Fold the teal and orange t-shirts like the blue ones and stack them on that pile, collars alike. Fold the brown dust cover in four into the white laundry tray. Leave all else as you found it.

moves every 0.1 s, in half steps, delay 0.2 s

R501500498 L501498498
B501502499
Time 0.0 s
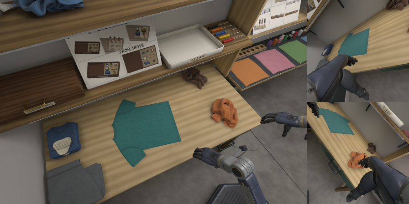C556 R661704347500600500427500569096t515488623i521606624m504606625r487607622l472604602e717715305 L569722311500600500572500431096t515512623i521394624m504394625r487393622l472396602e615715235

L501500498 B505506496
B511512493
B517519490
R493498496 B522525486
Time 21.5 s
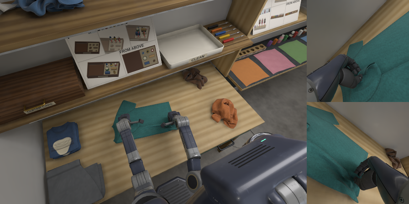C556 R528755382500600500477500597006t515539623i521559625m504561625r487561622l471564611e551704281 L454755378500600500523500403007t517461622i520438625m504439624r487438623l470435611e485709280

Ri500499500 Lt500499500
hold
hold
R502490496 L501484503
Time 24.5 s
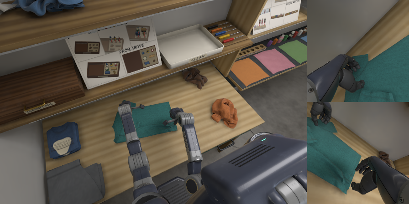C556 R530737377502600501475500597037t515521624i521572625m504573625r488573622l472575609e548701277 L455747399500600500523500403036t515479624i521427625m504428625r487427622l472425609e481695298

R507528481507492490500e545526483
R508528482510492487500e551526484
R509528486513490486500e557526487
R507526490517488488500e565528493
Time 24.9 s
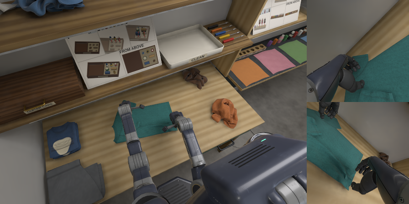C556 R531742373509599506471497596037t515521624i521572625m504573625r488573622l472575609e555705273 L455747399500600500523500403036t515479624i521427625m504428625r487427622l472425609e481696298

R507522494518486489500e572528498
R505514503521482488500e575528508
R500504509525480489500e577526520
R492494516528480493500e579524530
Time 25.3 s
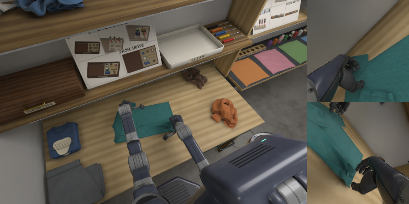C556 R533747372516597518462489592037t515521624i521572625m504573625r488573622l472575609e570711270 L455747399500600500523500403036t515479624i521427625m504428625r487427622l472425609e481695299

R486488520526480497500e575520543
R491490524521482497500e567516551
R507498528e555512556
R531510532499504497500e546508559
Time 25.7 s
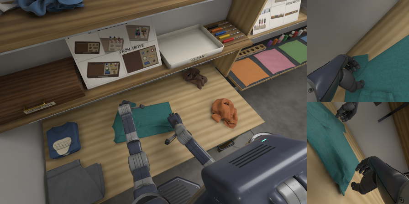C556 R531746378517589542446473580037t515521624i521572625m504573625r488573622l472575609e587716277 L455747399500600500523500403036t515479624i521427625m504428625r487427622l472425609e481695299

R548516535490514498500e534504560
R549512538484520501500e522502561
R544502538480522504500e511500562
R522490532481520507500e500498562
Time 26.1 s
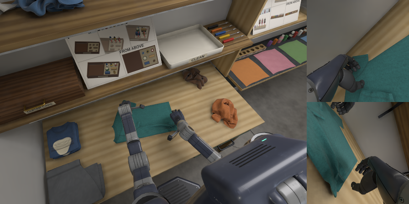C556 R538749386520590539450476583037t515521624i521572625m504573625r488573622l472575609e596718288 L455747399500600500523500403036t515479624i521427625m504428625r487427622l472425609e481695299

R511484529483518508500e493496558
R497478525484516510500e486494553
R487474518484514515500e480494548
R477472511484512515500e475492544
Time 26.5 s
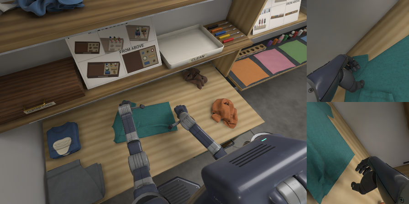C556 R542747392520595525462484591037t515521624i521572625m504573625r488573622l472575609e597717301 L455747399500600500523500403036t515479624i521427625m504428625r487427622l472425609e481695299

R472472507486510516500e473492538
R470472504486508516500e472492531
R470476497487506514500e472492527
R471478496489504510500e477492522
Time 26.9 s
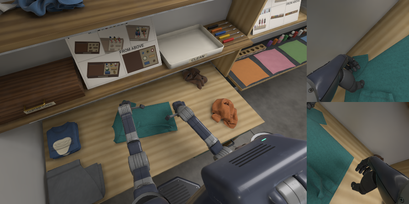C556 R536741395510599510473493596037t515521624i521572625m504573625r488573622l472575609e592716310 L455747399500600500523500403036t515479624i521427625m504428625r487427622l472425609e481695298

R476482495491504509500e479494517
R481486493494502508500e483496512
R489490495496500505500e490496508
R495494497
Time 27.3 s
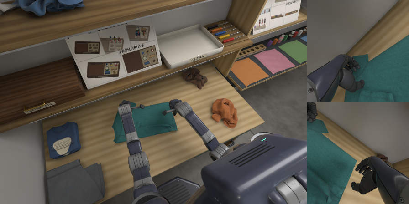C556 R530737394502600502477499597037t515521624i521572625m504573625r488573622l472575609e586714314 L455747399500600500523500403036t515479624i521427625m504428625r487427622l472425609e481696298

hold
hold
B501500500
B507500500
B518499500
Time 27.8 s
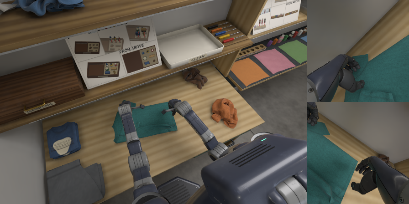C556 R528736394500600500477500597037t515521624i521572625m504573625r488573622l472575609e585714315 L455747399500600500523500403036t515479624i521427625m504428625r487427622l472425609e481696298

B529498500
B538497500
B543497500
B543497500
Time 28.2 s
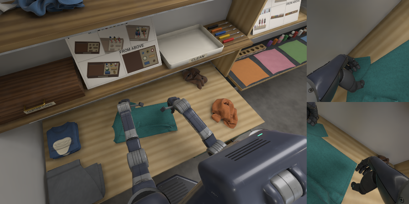C556 R527735397500600501477499597037t515521624i521572625m504573625r488573622l472575609e582714322 L453746403500600501523501403036t515479624i521427625m504428625r487427622l472425609e479695305

B538497500
B529498500
B518499500
L504494491
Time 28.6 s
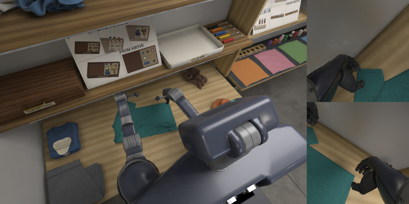C556 R520737417501600500477500597037t515521624i521572625m504573625r488573622l472575609e576714339 L446748422500600500523500403036t515479624i521427625m504428625r487427622l472425609e472695322

hold
hold
hold
hold
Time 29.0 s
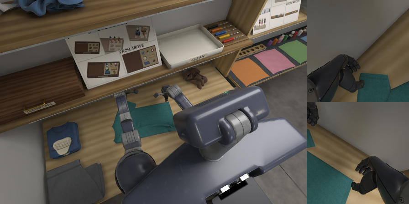C556 R517736422500600500477500597037t515521624i521572625m504573625r488573622l472575609e574714342 L444747428500600500523500403036t515479624i521427625m504428625r487427622l472425609e471696326

hold
hold
hold
hold
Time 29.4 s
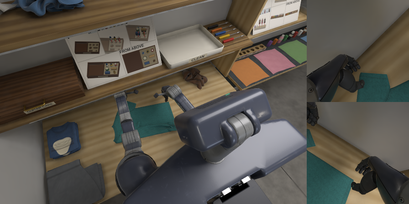C556 R517736422501600500477500597037t515521624i521572625m504573625r488573622l472575609e574714343 L444747427500600500523500403036t515479624i521427625m504428625r487427622l472425609e471695326

hold
R501506498 L500502496
R503516497 L500506496
R504526495 L502510492
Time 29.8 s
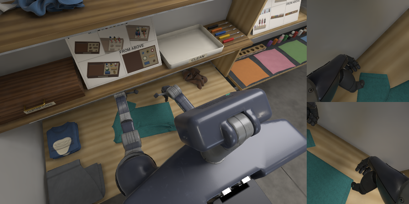C556 R518736421500600500477500597037t515521624i521572625m504573625r488573622l472575609e574714343 L444747427500600500523500403036t515479624i521427625m504428625r487427622l472425609e471696326

R505532494 L502514490
R505536494 L501516489
R507540494 L501518489
R504544495 L502520492
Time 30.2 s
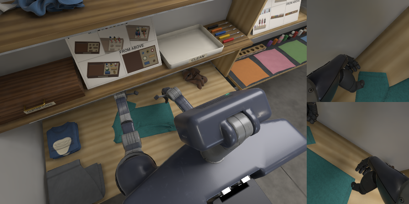C556 R518741421500600500477500597037t515521624i521572625m504573625r488573622l472575609e575715340 L444750426500600500523500403036t515479624i521427625m504428625r487427622l472425609e471697325

R503544497 L503522495
R501540498 L502518496
R501532498 L502516496
R501526498 L501512498
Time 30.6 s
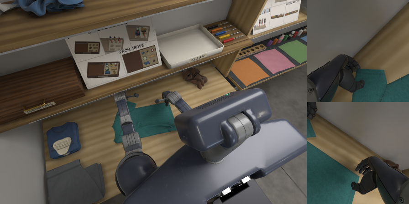C556 R519751420501600500476500597037t515521624i521572625m504573625r488573622l472575609e577716337 L444754425500600500523500403036t515479624i521427625m504428625r487427622l472425609e471698324

R501518498 L501508498
R501508498
hold
hold
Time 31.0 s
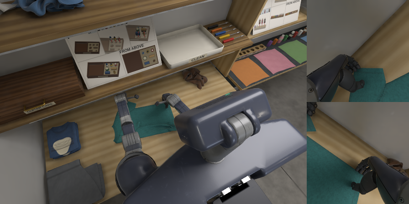C556 R519757421501600500477500597037t515521624i521572625m504573625r488573622l472575609e577716336 L444758425500600500523500403036t515479624i521427625m504428625r487427622l472425609e471697324

hold
R501502498 L501500498
Rt500501500 L501502498
L501504498i500500501
hold
R501504498
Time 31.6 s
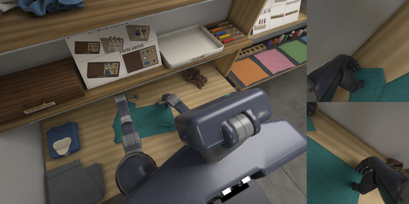C556 R519757420500600500477500597037t515521624i521572625m504573625r488573622l472575609e577716336 L444758425500600500523500403036t515479624i521428625m504428625r487427622l472425609e471697325

L500506496
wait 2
Rt500505500i500496500m500495500r500495500l500495500 Lt500495500i500506500m500505500r500505500l500504500
R503504495 L501506494
R503504493i500496500m500495500r500495500l500495500 L502506490i500506500m500505500r500505500l500505500
R503504493t500505500i500496500m500495500r500495500l500495500 L503508488t500496500i500507500m500505500r500505500l500505500
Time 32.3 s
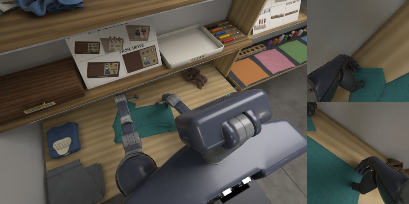C556 R519758420500600500477500597036t515521624i521572625m504572625r488572622l472574609e577716336 L444758425500600501523501403036t515479624i521428626m504428625r487427622l472425609e471697325

R502504492i500496500m500495500r500495500l500495500 L503508488t500496500i500506500m500505500r500505500l500505500
R502504492t500504500i500496500m500495500r500495500l500495500 L503508488t500496500i500507499m500505500r500505500l500505500
R503504493t500504500i500496500m500495500r500495500l500495500 L503508488t500496500i500507499m500505500r500505500l500506500
R503504493t500504500i500496500m500495500r500495500l500495500 L502508490t500496500i500506500m500505500r500505500l500506500
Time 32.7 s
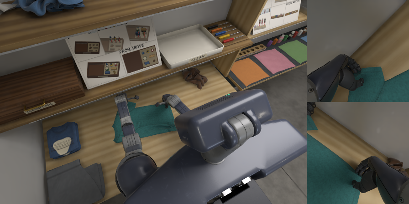C556 R519757419500600500477500597025t515526624i521566625m504565625r488565622l472567609e578716335 L444758424500600501523501403023t515474624i521436626m504435625r487434622l472432609e471698323

R503504493t500504500i500495500m500495500r500495500l500495500 L502508490t500496500i500504500m500505500r500505500l500506500
R502504492t500504500i500495500m500495500r500495500l500495500 L503508488t500496500i500505500m500505500r500505500l500506500
R502504492t500504500i500495500m500495500r500495500l500495500 L503508488t500495500i500505500m500505500r500505500l501506500
Rt500504500i500495500m500495500r500495500l501495500 L503508488t500495500i500505500m500505500r500505500l501506500
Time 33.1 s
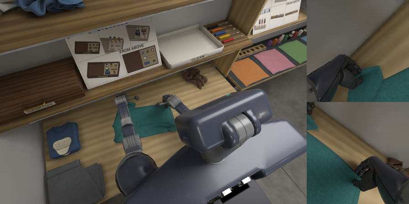C556 R520757418500600500477500597014t515531624i521561625m504559625r488559622l472561609e578716334 L445758423500600501523501403011t515469624i521443626m504442625r487441622l472439609e472699322

R503506495t500504500i500495500m500495500r500495500l501495500 Lt500495500i500506499m500505500r500506500l500506500
Rt500505500i500494500m500494500r500494500l500495500 L502510492t500495500i500506499m500505500r500506500l500505500
Rt500505500i500493499m500494499l500495500 Lt500494500m500505500r500505500
R502506496t500506500i500492498m500495499 Lt500495499i499502499m500502499
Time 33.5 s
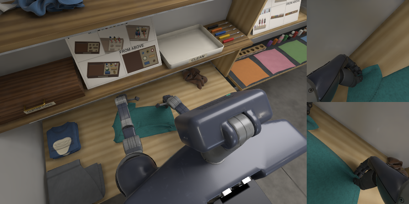C556 R520757417500600500477500597004t515536624i521556626m504553626r488552622l473553609e578717333 L445758422500600501523501403000t515464625i521449626m504448626r487448622l472448610e472700321

Rt501509497 Lt502482494i498510496m500505498
R502504496t502524490i498485494m501492496 Lt504468486i497518492m501509495
Rt505537481i497478490m501488493 Lt506459478i497523488m501512494
R501504498t505540479i497476489m501487493
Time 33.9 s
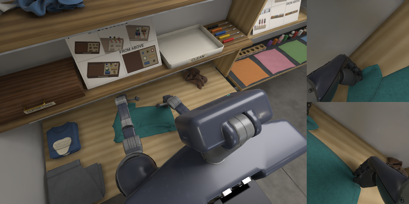C556 R520757417500600500477500597000t515537626i522553626m504550626r488548622l472549609e578717333 L445758422500600501523501403000t515463626i521450625m504450626r487453622l472451610e472700321

hold
hold
hold
hold
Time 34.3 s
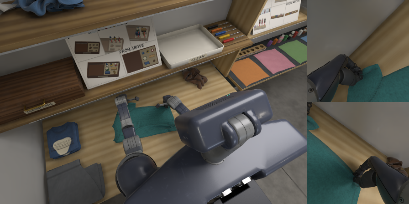C556 R520757417500600500477500597000t516538625i522551626m507549626r488547622l472549609e578717333 L445758421500600501523501403000t515462625i522449626m505451626r487453622l472451610e472700321

hold
R502502496 L504502491
R502498496 L503492488
R503492495 L505480485
R503488493499500502500 L504466482498500499500
R503484493 L506462477
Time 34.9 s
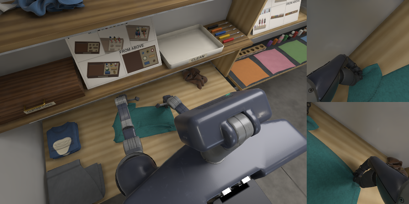C556 R520757417500600500477500597000t516538625i522551626m507549626r488547622l472549609e579717333 L445757420500600500523500403000t515461625i522449626m505451626r487453622l472451610e472701320

R503482493 L508460473
R502484490 L509464467
R503484488 L508466464
R503484488 L509470462
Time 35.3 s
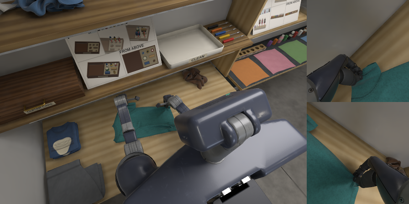C556 R520754415499600500477500597000t516538625i522551626m507549626r488547622l472549609e579717332 L447748415500600500523500403000t515461625i522449626m505451626r487453622l472451610e474705316

R502484486 L509474460
R503488484 L511478457
R504490486 L509480456
R505496485 L510484454
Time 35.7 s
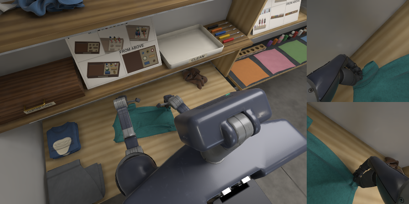C556 R521751413500600500477500597000t516538625i522551626m507549626r488547622l472549609e579717330 L449742407500600500523500403000t515461625i522449626m505451626r487453622l472451610e475709310

R504498482 L511488452
R504500482 L511494452
R504500482 L510498454
R505502480 L511504452
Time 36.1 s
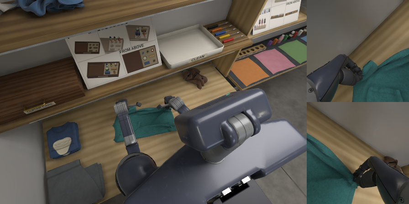C556 R522750409500600500477500597000t516538625i522551626m507549626r488547622l472549609e580717328 L451739397500600500523500403000t515461625i522449626m505451626r487453622l472451610e478712302

R505502480 L511506452
R504500482 L510510454
R503502484 L512514455
R503504484 L511520457
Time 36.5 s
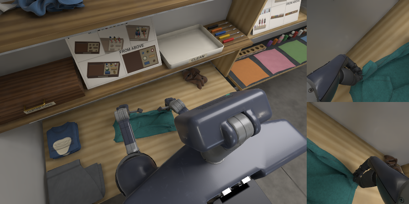C556 R523750406500600500477500597000t516538625i522551626m507549626r488547622l472549609e582718325 L453740388500600500523500403000t515461625i522449626m505451626r487453622l472451610e481715293

R503506484 L509524460
R505510485 L509528462
R504512486 L508530464
R503512488 L507532470
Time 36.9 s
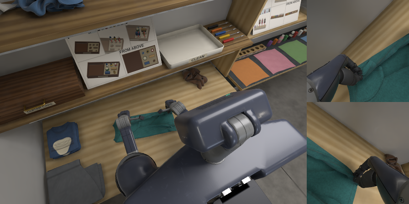C556 R523751403500600500477500597000t516538625i522551626m507549626r488547622l472549609e583718322 L455744379500600500523500403000t515461625i522449626m505451626r487453622l472451610e484717284

R503510488 L506530477
R502508490 L506526483
R502506492 L503518488
hold
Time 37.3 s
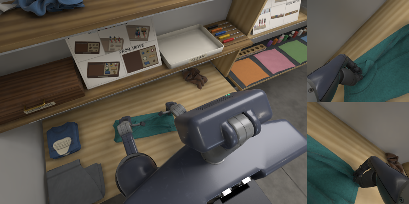C556 R524754400500600500477500597000t516538625i522551626m507549626r488547622l472549609e584718319 L457751372500600499523499403000t515461625i522449626m505451626r487453622l472451610e487718276

L501502498
hold
hold
L501498498
hold
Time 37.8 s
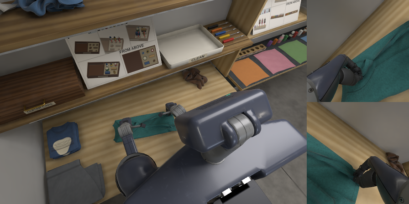C556 R524755399500600500477500597000t516538625i522552626m507549626r488547622l472549609e585718318 L457754371501600499523499403000t515461625i522449626m505451626r487453622l472451610e488718274

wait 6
R503500495t504539479i497477489l500501500 L503500495t505462480i496523489m500510494
R502502490t502525488i498491496m498496496r499507501l498506501 L502502490t503476488i498511495m499501497r500492501l499494501
R505504485t500499497i499509499m497514499r499520502l498518501 L503504484t500501498i499489501m497485500r499479502l498484501
R506504478t500482500i500519500m499521500r500523501l499524500 L506504478501500503500t499517499i500478500m497480500r499473501l499475500
R507502475t500477501i500521499m499518500r501520500l501519499 L506502477t500521500i499476500m499483500r501483499l501482499
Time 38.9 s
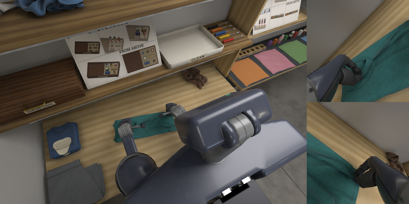C556 R524755398500600500477500597000t515539624i521553626m505551626r487552622l471553610e585718317 L458754370501600499523499403000t515462625i522450626m506449625r487448622l472447610e488718273

R508498473t500481501i500517499m500514500r501510498l501509499 L507500475t500518501i499482498m499487500r501492498
R506498472t500493500i500506500m499506500l502505499 L505500474t500507500i499492499l501495499
R506498472t500499500m500503500l501503500 L506500472t500501500i500499499
R506500472i500498500 L505498474m500499500r500499500
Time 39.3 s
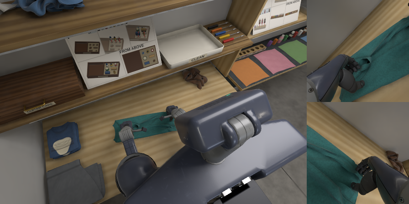C556 R526756393500600500477500597041t515519624i521575625m504573625r488574622l471574609e587717313 L459755365499600500523500403039t515481624i521425626m504428625r487426622l472426610e490717268

R505498474 L505496474
R506494477 L507494475
R506488478 L507490475
R505482480 L506486478
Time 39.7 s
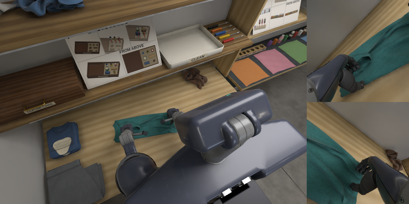C556 R527755387500600500477500597041t515519624i521574625m504574625r488575622l472577609e590716308 L460754359499600500523500403040t515481624i521426625m504425625r487425622l472423609e492717263

R504478482 L504480482
R504476486 L503478488
R502474490 L503478495
R501476494 L502476496
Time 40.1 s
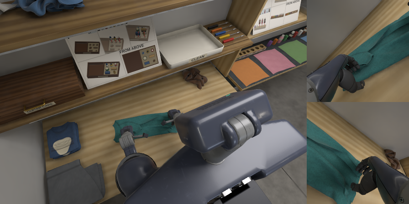C556 R528752384500600500477500597041t515519624i521574625m504574625r488575622l472577609e591716305 L461752355499600500523500403040t515481624i521426625m504426625r487425622l472423609e494716259

R502474496 L502474496
R502474496 L501474498
R503478495 L501476498
R502482496 L501482498
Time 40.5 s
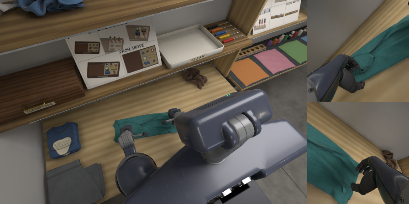C556 R528746383500600500477500597041t515519624i521574625m504574625r488575622l472577609e591716306 L461746354499600500523500403040t515481624i521426625m504426625r487425622l472423609e494716260

R501486498 L501486498
hold
hold
R501498498
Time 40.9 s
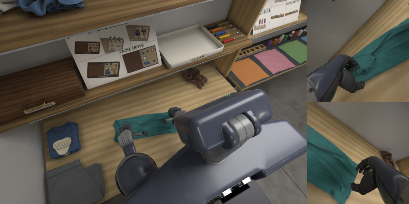C556 R528742382500600500477500597041t515519624i521574625m504574625r488575622l472577609e591716307 L461742354499600500523500403040t515481624i521426625m504426625r487425622l472423609e493716261

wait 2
R502498496500496500500 L503498503500504500500
R504498495500490500500 L506498507500510500500
R507496494501484498500 L509496513500518500500
R508494493500478500500 L512496517500522500500
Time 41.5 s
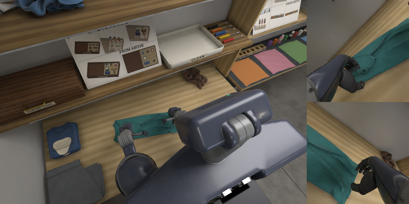C556 R528742382500600500475500597041t515519624i521574625m504574625r488575622l472577609e591716307 L461742355499600500522500402040t515481624i521426625m504426625r487425622l472423609e493716262

R507494490500474500500 L515496520500526500500
R507494490502472501500 L516498523501528498500
R507496490500470500500 L520496524501528498500
R509496491500470500500 L521496525500530500500
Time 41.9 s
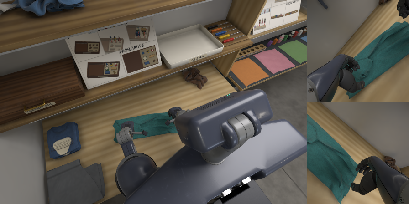C556 R530741381500600500460500592041t515519624i521574625m504574625r488575622l472577609e592715304 L464742359499600500506500400040t515481624i521426625m504426625r487425622l472423609e491717266

R509496491500470500500 L526498525500530500500
R507496490500470500500 L528498526500528500500
R505496489500472500500 L530498525500528500500
R505498489500472500500 L530498525501530498500
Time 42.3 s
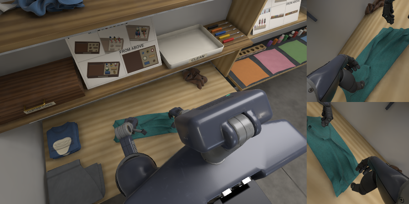C556 R531740379500600500440500580041t515519624i521574625m504574625r488575622l472577609e592715301 L468741365500600500484500401040t515481624i521426625m504426625r487425622l472423609e488718273

R507498490500470500500 L533498524501530498500
R506498492500470500500 L535498525502528501500
R504498491500470500500 L537498526502528501500
R504498491500470500500 L537498524500530500500
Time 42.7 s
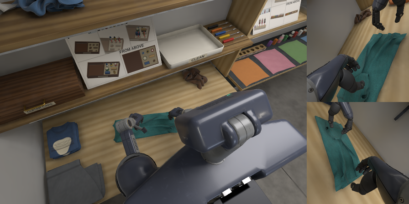C556 R532740377500600500424500565041t515519624i521574625m504574625r488575622l472577609e592714300 L475741371500600500462500408040t515481624i521426625m504426625r487425622l472423609e485718281

R506498492500470500500 L538498522500530500500
R506498492500472500500 L540498523501528498500
R504498491500472500500 L542500524501528498500
R504500491500470500500 L546500525500530500500
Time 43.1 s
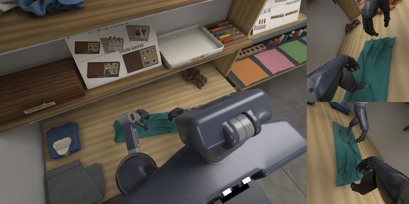C556 R533740375500600501411500546041t515519624i521574625m504574625r488575622l472577609e590715302 L483741376500600500442500418040t515481624i521426625m504426625r487425622l472423609e483717288

R504500491498470499500 L550500525500530500500
R504500491498470499500 L554502527500528500500
R502500490500470500500 L557504529501528498500
R502502490500472500500 L559504529503528499500
